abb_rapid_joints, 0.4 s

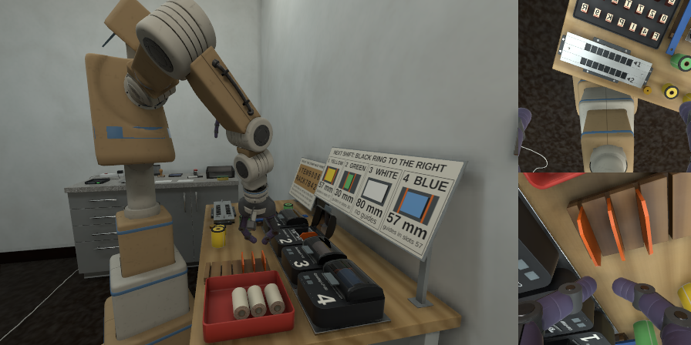R joints 36 99 -82 111 -27 6 -37, 231 -479 85, 24 29 -93, -72 69 3, 13, tips 0 -15 146, 0 14 146. L joints 132 -12 -109 79 -70 45 -87, 347 -4 363, 0 0 -100, 0 -100 0, 126, tips 0 75 146, 0 -74 147. Torso joints 608. Base. Camera -91 -974 367, 54 83 -16, 84 -55 -1
T_ROB_R: MoveAbsJ [36.0,98.6,-82.1,111.1,-27.2,6.1,-36.5], vmax, fine, tool0;
T_ROB_R: g_MoveTo 13.0;
T_ROB_R: Set_thumb [0.0,-15.1,145.7];
T_ROB_R: Set_index [0.0,14.5,146.4];
T_ROB_L: MoveAbsJ [131.6,-12.4,-108.5,79.3,-69.6,44.7,-86.8], vmax, fine, tool0;
T_ROB_L: g_MoveTo 126.1;
T_ROB_L: Set_thumb [0.0,74.6,146.0];
T_ROB_L: Set_index [0.0,-74.0,146.6];
Set_torso [607.9];
Set_base [0.0,0.0,0.0];

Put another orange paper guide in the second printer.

T_ROB_R: MoveAbsJ [30.4,100.8,-88.0,107.4,-19.1,17.5,-60.0], vmax, fine, tool0;
T_ROB_R: g_MoveTo 13.4;
T_ROB_R: Set_index [0.0,15.0,146.4];
T_ROB_L: MoveAbsJ [131.6,-12.4,-108.6,79.3,-69.6,44.7,-86.8], vmax, fine, tool0;
Set_base [0.1,0.2,0.0];
